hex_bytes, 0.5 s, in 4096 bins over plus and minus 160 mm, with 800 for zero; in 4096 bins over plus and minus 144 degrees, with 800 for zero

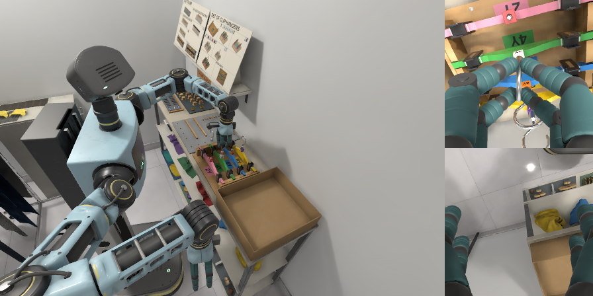R -19 660 244, 0 100 0, -20 0 98, 112, tips 19 -66 131, 19 66 131, -19 66 131, -19 -66 131. L 52 702 802, -4 100 -2, -25 1 97, 0, tips 18 8 131, 19 -8 131, -19 -7 131, -19 7 131. Base. Camera 874, 5 67 74, 100 -7 0

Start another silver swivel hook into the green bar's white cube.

8008008008008008000008008008008008008008008008008008008007FD7FF817800800800FFF800800800800800800800800800800800800800800800
